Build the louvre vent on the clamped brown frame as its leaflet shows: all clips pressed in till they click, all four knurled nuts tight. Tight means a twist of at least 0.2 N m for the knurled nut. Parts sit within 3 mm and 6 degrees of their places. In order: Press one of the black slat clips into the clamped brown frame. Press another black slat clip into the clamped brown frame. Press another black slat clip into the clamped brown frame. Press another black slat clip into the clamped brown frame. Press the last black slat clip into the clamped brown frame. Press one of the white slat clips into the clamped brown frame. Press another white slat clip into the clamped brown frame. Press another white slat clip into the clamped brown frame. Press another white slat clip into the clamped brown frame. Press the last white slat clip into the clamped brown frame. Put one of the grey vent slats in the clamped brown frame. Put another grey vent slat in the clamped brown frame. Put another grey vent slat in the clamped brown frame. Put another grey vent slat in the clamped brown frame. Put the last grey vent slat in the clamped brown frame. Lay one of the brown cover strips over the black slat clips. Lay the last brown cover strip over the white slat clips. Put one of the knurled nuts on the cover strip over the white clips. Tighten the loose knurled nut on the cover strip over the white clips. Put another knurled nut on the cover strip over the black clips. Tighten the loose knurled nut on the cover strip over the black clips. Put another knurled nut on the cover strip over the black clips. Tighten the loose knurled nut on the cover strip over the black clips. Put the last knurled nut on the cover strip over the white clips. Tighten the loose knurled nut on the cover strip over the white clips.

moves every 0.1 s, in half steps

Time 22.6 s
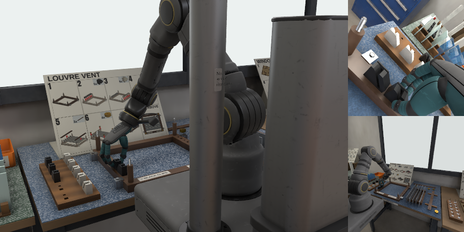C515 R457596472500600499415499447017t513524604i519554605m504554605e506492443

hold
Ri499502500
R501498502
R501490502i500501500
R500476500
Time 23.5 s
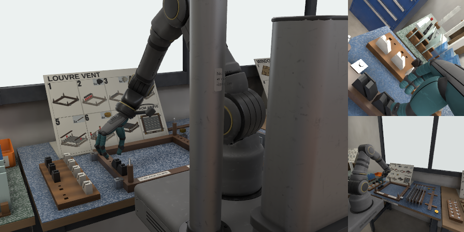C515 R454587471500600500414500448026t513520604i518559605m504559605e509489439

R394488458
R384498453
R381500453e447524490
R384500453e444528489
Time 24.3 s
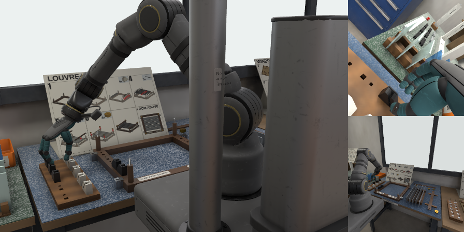C515 R421587457501600500414501448026t513520604i518559605m504559605e494496436

R485516496
hold
R500502500
hold
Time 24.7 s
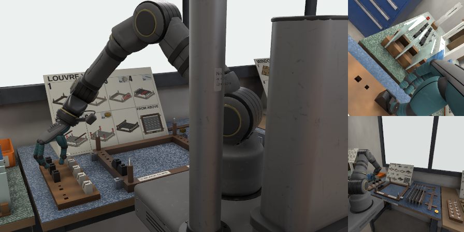C515 R418589456500600500414500448026t513520604i518559605m504559605e492498437

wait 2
R501508502
R501520502
R502530503
R502536503
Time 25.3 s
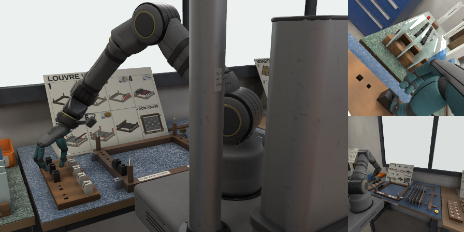C515 R418592456500600500414500448026t513520604i518559605m504559605e492499437

R502532503
R503528501
R502518499
hold
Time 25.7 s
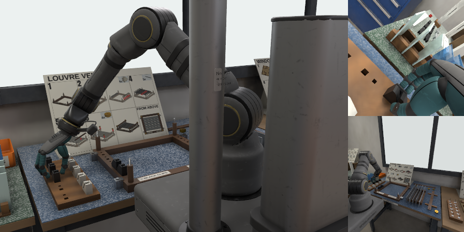C515 R418597456500600500414500448026t513520604i518559605m504559605e490501439

R501502502
Rt500502500i500498500m500498500
Rt500504500i500493500m500496500
Ri500496500
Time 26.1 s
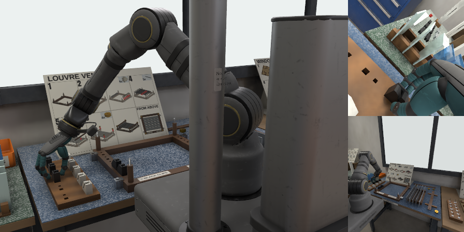C515 R418597456500600500414500448022t513522604i518557605m504557605e490501439

Rt500503500i500496500m500496500
Rt500503500i500496500m500496500
Rt500503500m500496500
Rt500503500
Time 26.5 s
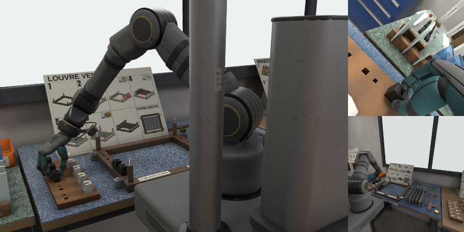C515 R418597456500600500414500448014t513525604i518552605m504552605e490501439

Rt500504499i500497499m500499500
Rt501516495i499490496m500496498
Rt503526489i499483493m500492496
Rt503524489i499484493
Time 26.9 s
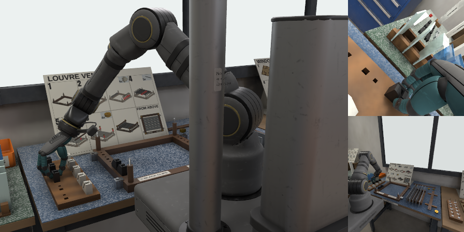C515 R418597456500600500414500448010t513528604i518550605m503551605e490501439

R501492502t503523491m500492497
R500482500t503521491i499484494
R500468500t502520492i499485494
R504454502t502519493i499487495m501494497
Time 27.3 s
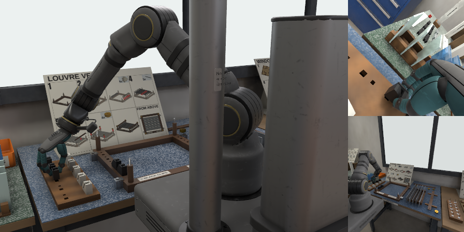C515 R418594456500600500414500448010t513527604i517550605m503550605e491500439

R517438510t502516494i500488496m501495498
R533430524t502515495i501490496
R559444545t501513495m500496498
R583468562t501512496i499491497m500496498e539474505
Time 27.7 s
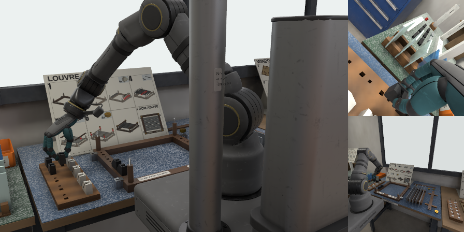C515 R424584460500600500414500448011t513527604i518550605m504551605e496495437

R601488574
R607496580t501515495i499490496
R607498580t501516495i500489496m500495498
R603502577
